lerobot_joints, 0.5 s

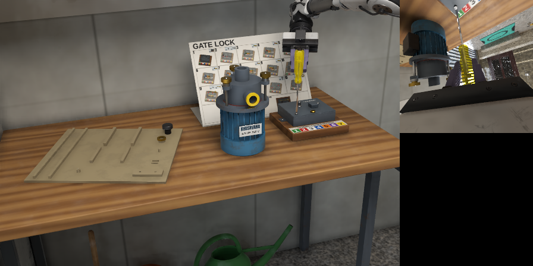R joints -38 114 121 69 84 114 -144, 763 238 223, -45 62 -65, -80 -59 -1, 26. Torso joints 665. Base. Camera -117 1406 663, 69 -59 -41, -66 -75 -5
{"j1.pos": -38.3, "j2.pos": 114.2, "j3.pos": 121.4, "j4.pos": 69.4, "j5.pos": 83.6, "j6.pos": 113.5, "j7.pos": -143.7, "grip.pos": 24, "t1.pos": 665.0, "forward.pos": 0.0, "left.pos": 0.0, "turn_left.pos": 0.0}

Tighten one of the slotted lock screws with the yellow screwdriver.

{"j1.pos": -38.2, "j2.pos": 113.8, "j3.pos": 121.6, "j4.pos": 69.1, "j5.pos": 83.5, "j6.pos": 113.5, "j7.pos": -144.0, "grip.pos": 0, "t1.pos": 664.9, "forward.pos": 0.0, "left.pos": 0.2, "turn_left.pos": 0.0}
